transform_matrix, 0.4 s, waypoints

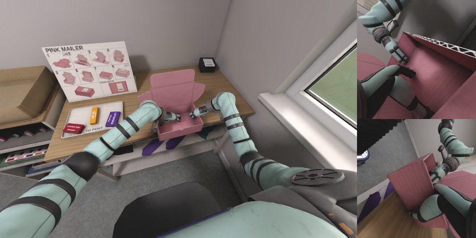R 503 -250 817, 38 5 -93, 2 100 6, 6, tips 11 30 104, 17 47 105, 3 49 105. L 504 -103 811, 25 0 -97, -4 100 -1, 81, tips 13 14 102, 18 -93 103, 3 -94 103. Base. Camera 125 -23 1369, 56 -19 -80, -28 -96 3
right matrix: -0.927 0.016 0.375 0.503 0.037 0.998 0.049 -0.250 -0.374 0.059 -0.926 0.817; gripper: 0.006; thumb: 0.011 0.030 0.104; index: 0.017 0.047 0.105; middle: 0.003 0.049 0.105
left matrix: -0.968 -0.045 0.247 0.504 -0.046 0.999 0.002 -0.103 -0.246 -0.010 -0.969 0.811; gripper: 0.081; thumb: 0.013 0.014 0.102; index: 0.018 -0.093 0.103; middle: 0.003 -0.094 0.103
base: 0.000 0.000 0.000

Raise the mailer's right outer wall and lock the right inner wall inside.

right matrix: -0.928 0.025 0.372 0.510 0.043 0.998 0.039 -0.219 -0.370 0.052 -0.927 0.814; gripper: 0.000; thumb: 0.012 0.039 0.101; index: 0.017 0.044 0.103; middle: 0.003 0.047 0.104
left matrix: -0.969 -0.040 0.246 0.512 -0.039 0.999 0.010 -0.071 -0.246 0.000 -0.969 0.808; gripper: 0.078; thumb: 0.016 0.010 0.102; index: 0.021 -0.085 0.105
